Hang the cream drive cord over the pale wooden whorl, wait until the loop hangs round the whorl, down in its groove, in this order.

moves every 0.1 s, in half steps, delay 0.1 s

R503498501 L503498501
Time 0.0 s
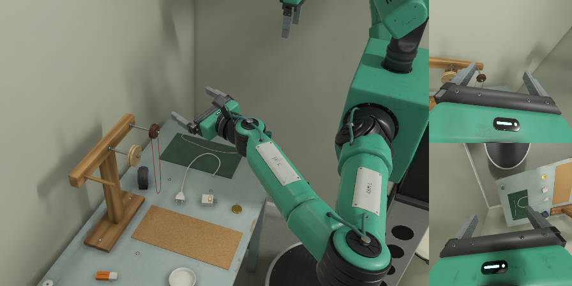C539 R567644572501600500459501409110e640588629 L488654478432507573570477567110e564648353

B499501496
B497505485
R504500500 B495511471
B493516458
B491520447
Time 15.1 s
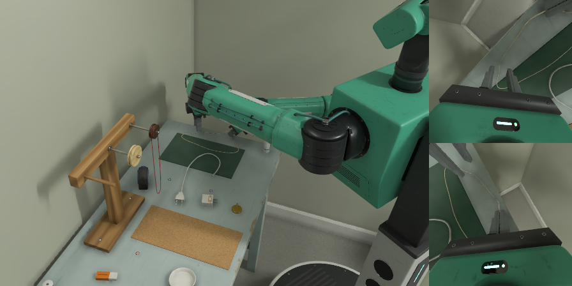C539 R524768592456583535563500578000e640723586 L490766600502600500526500403028e500672514

R500496500e499492507 L503504501
L502500499
hold
hold
hold
hold
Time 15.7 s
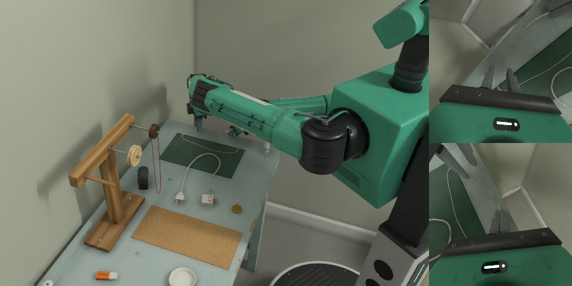C539 R524768593454581536562501578000e641722588 L490767600500600500525500403028e502673516

R501498497
L501498497
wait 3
L503504496501500502496
L503512496
L503518496
L501520497500500500496
L503516496
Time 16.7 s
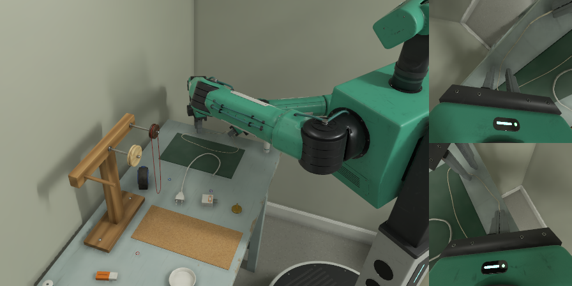C539 R524768593454581536562501578000e641722588 L490770600500600500526500403024e503675516

L504510498500500500495
hold
hold
hold
L501504497500500500496
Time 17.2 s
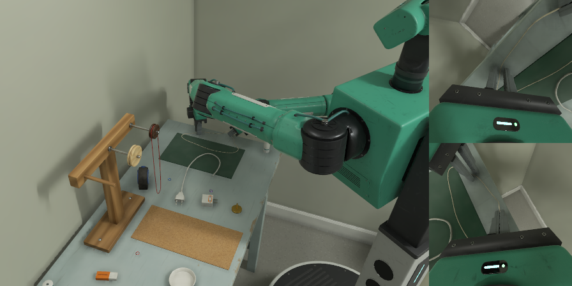C539 R524768592454581536562501578000e641722588 L490772600500600500526500403015e504677516

hold
L503504496500500500497
hold
L503504496499500498500
hold
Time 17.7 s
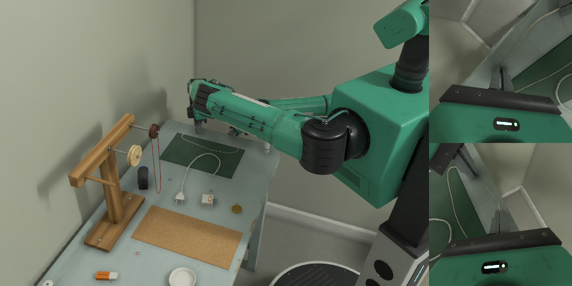C539 R524768593454581536562501578000e641722588 L490772600499600500526501403005e504676516

L503504496500500500497
hold
hold
hold
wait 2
L502498495500500496500
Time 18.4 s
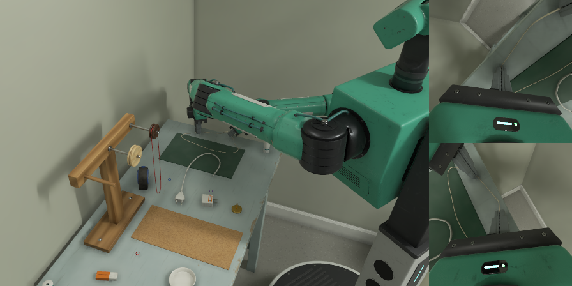C539 R524768593454581536562501578000e641722588 L490772600499600501526501403000e504677516

R502494499 L504488495501500493500
R501488497 L503474496503500487500
R499482498 L504464498506500481500
R499480498 L503462496508500476500
R500480500 L504462498507500474500
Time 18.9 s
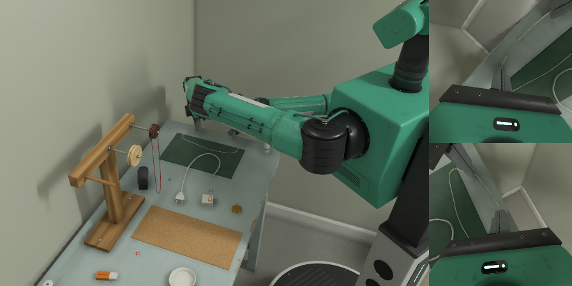C539 R524766593454581536562501578000e641722588 L490768600509600503526500403000e501676513

R500482500 L504468498507500478500
R502486499 L504476498503500485500
R502492499 L504486498502500490500
R503496501
L503498496
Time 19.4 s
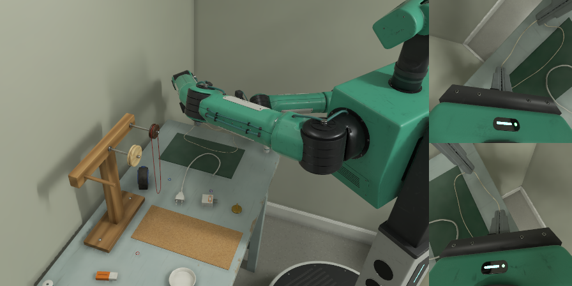C539 R523762593454581536562501578000e640720589 L491761600527596507526500403000e498676510

hold
hold
hold
hold
hold
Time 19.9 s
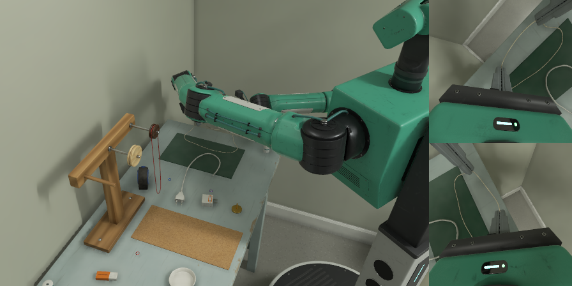C539 R523762593454581536562501578000e640720589 L491761600527596507526500403000e497676510

hold
hold
hold
hold
hold
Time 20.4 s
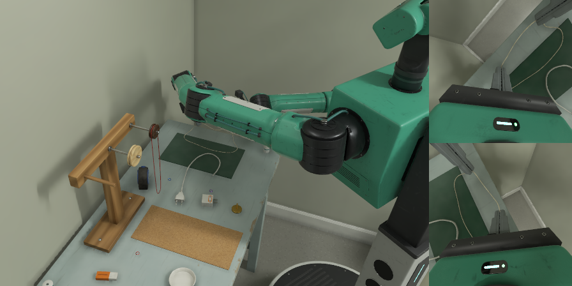C539 R524762593454581536562501578000e640720589 L491761600527596507526500403000e497676510

hold
hold
hold
hold
hold
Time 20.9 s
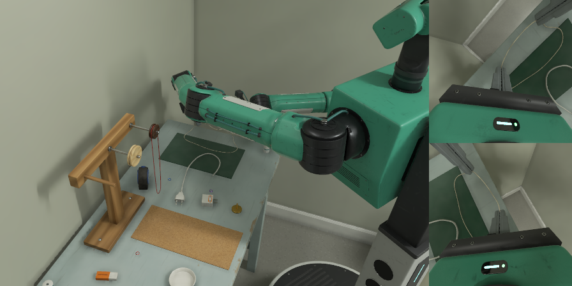C539 R524762593454581536562501578000e640720589 L491761600527596507526500403000e497676510

hold
hold
hold
hold
hold
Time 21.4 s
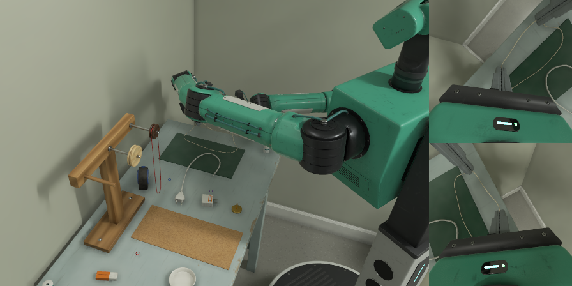C539 R524762593454581536562501578000e640720589 L491761600527596507526500403000e497676510

hold
hold
hold
hold
hold
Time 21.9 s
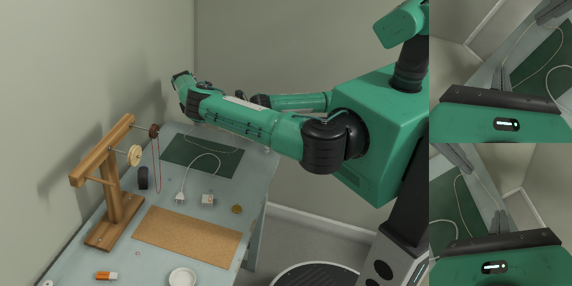C539 R524762593454581536562501578000e640720589 L491761600527596507526500403000e497676510

hold
hold
hold
hold
hold
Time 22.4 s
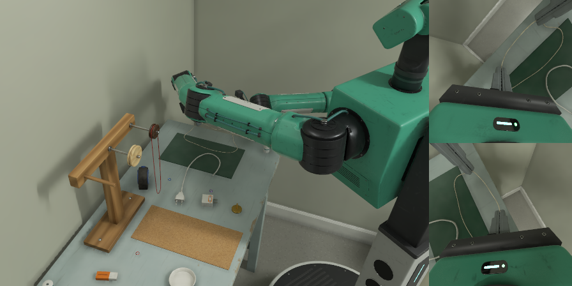C539 R524762593454581536562501578000e640720589 L491761600527596507526500403000e497676510

hold
hold
hold
hold
hold
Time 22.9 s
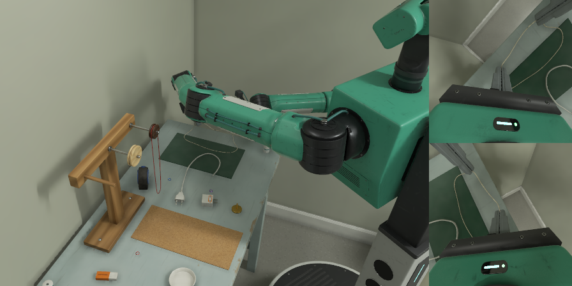C539 R524762593454581536562501578000e640720589 L491761600527596507526500403000e497676510

hold
hold
hold
hold
hold
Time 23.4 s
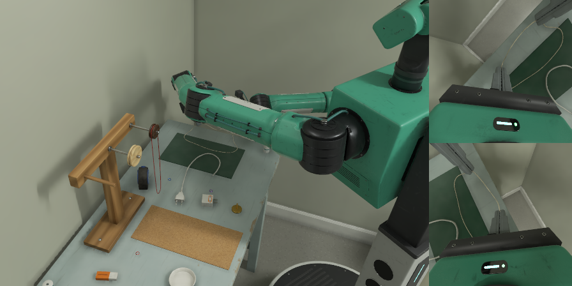C539 R524762593454581536562501578000e640720589 L491761600527596507526500403000e497676510

hold
hold
hold
hold
hold
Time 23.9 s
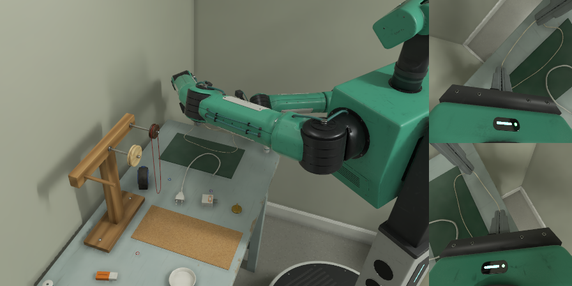C539 R524762593454581536562501578000e640720589 L491761600527596507526500403000e497676510

hold
hold
hold
hold
hold
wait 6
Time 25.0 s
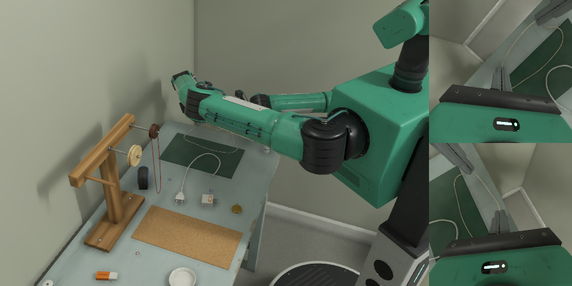C539 R524762593454581536562501578000e640720589 L491761600527596507526500403000e497676510

hold
hold
hold
hold
hold
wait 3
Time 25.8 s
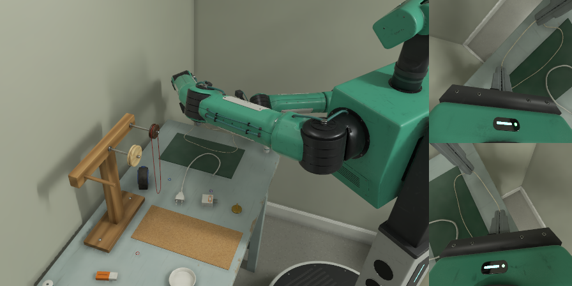C539 R524762593454581536562501578000e640720589 L491761600527596507526500403000e497676510

hold
hold
hold
hold
hold
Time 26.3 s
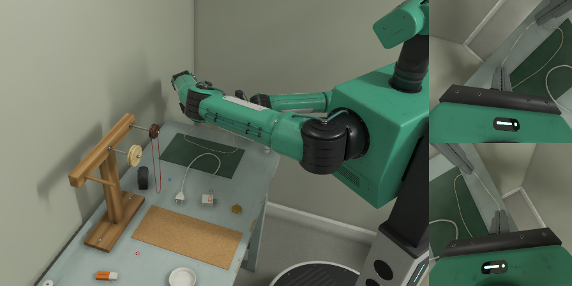C539 R524762593454581536562501578000e640720589 L491761600527596507526500403000e497676510

hold
R504490498503498501500 L504490495500498500500
R504480495503496501500 L506480490501496497500
R506468495501492502500 L510466484502494495500
R508456494501486502500 L514454479503492492500e474468471
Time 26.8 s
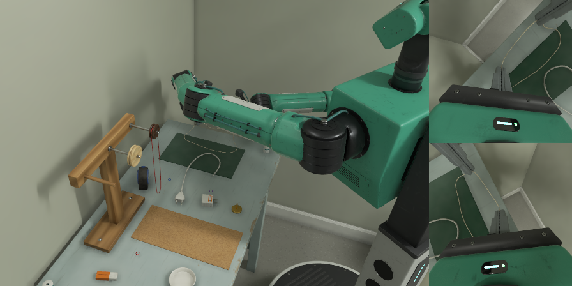C539 R524760592453580536561500579000e641720590 L491760599528596508527500404000e496675508

R511442490502480504500 L518442473504490491500
R513430486503478505500 L521432467505486488500
R517420485503474505500 L525422460506484486500
R518416482501470506500 L528416454509482482500
R519416481501466506500 L531416450509480482500
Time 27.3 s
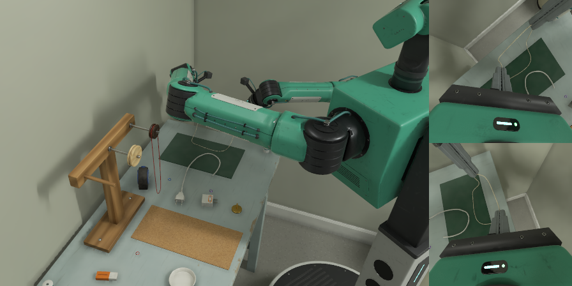C539 R527744589444578528545500589000e647713597 L496744591535592516538501408000e484663493

R520418478502466508500 L531418450509478482500
R522418477502466508500 L531418450511478481500
R524420476501464506500 L532420448511480481500e476474414
R522420477501464506500 L533420450511480481500e482474421
R520418478499464507500 L532418452510478484500
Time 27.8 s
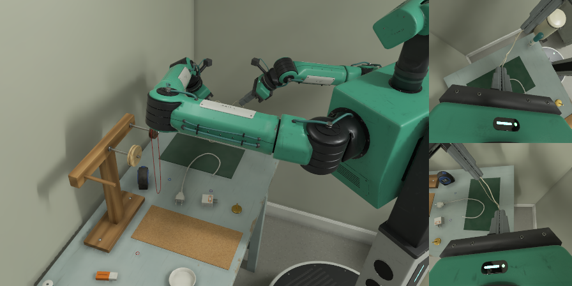C539 R532721584433574509514500599000e655703605 L504722578545583533556502417000e474654468

R519418481499464507500 L530418453509478486500
R516416483500464504500 L529416456508480489500
R514414484500466504500 L529416460509480491500
R512414485499466503500 L527416461507478492500
R511420487499468503500 L526420464505480493500e506472450
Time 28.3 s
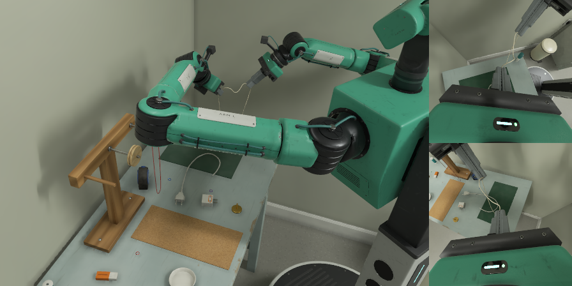C539 R537699578430570485479500598000e659691610 L511699565546573550573501431000e472647446

R510426488499470503500 L525428469504482495500e507470456
R509440491499476503500 L521440476503486496500e506478468
R508452494499480503500 L517452480503490496500
R504468495498486501500 L511468487504492498500
R504478495500492500500 L507480492
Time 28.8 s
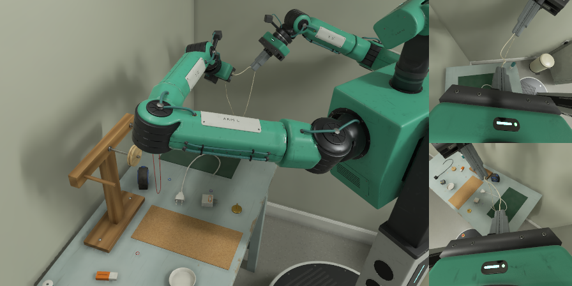C539 R539680575435568467455500589000e656683612 L517681558541569560583500444000e474641433

L506488495500498500500
hold
R503498501
hold
L502500499
